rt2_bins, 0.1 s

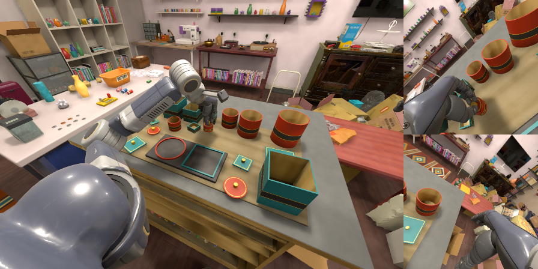R 555 -152 254, 0 0 -100, 100 0 0, 96, tips 15 -12 123, 21 106 124, 4 106 125, -13 107 122, -28 104 102. L 520 314 87, 4 3 -100, -100 -8 -4, 5, tips 15 -34 124, 24 -53 125, 6 -55 126, -10 -41 60, -21 -40 54. Base. Head 36 40. Camera 103 50 427, 62 45 -64, 58 -81 0

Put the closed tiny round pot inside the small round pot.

0 128 128 128 128 128 128 0 128 128 128 128 128 128 128 128 128 128 128 128 128 128 128 124 143 135 127 128 137 255 128 128 128 128 128 128 128 128 128 128 128 128 128 128 128 128 128 128 128 128
